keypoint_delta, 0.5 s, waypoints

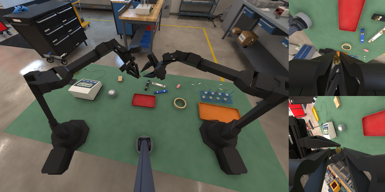R -6 380 423, -81 59 5, 54 77 -33, 27. L -37 398 423, 58 74 -34, 25 24 94, 11. Head 0 55. Camera 1508, 0 82 57, 100 0 0

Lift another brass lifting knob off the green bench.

R492507498500503496501502496 L500500500499499495501501504
